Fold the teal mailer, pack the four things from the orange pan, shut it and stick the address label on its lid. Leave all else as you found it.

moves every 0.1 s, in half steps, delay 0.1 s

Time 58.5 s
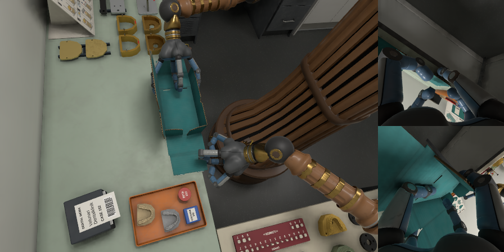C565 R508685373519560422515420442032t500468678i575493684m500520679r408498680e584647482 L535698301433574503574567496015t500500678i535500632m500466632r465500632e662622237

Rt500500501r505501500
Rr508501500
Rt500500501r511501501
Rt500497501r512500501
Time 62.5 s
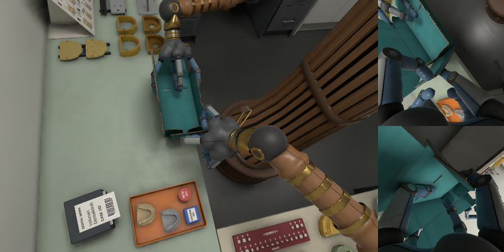C565 R508685373518560422514420442033t500468679i576494684m500520679r406502680e584647482 L524667315463584539591524535014t500499678i535500632m500466632r465500632e630597223

L484494516532472470500
L484496516532472470500
L484498514530472469500t500501500e484524516
L486500514530472469500e486524516
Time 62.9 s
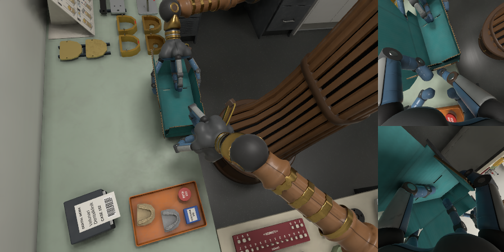C565 R508685373518560422514420442033t500468679i576494684m500520679r406502680e584647482 L521666319473581552582491556013t500498678i535500632m500466632r465500632e627602226

L486500514532472470500e492530519
L488502519532474472500t500502501
L489502529523480479500
L489506539514486486500
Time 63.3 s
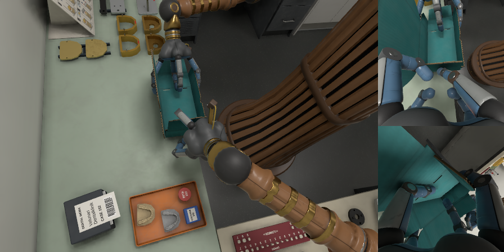C565 R508685373518560422514420442033t500468679i576494684m500520679r406502680e584647482 L518666323479573565564460566014t500499678i535500632m500466632r465500632e626609230

L489516543509494493500
L491526541506498499500
L494536534508500503500t500503502
L497542526508502503500e497530522
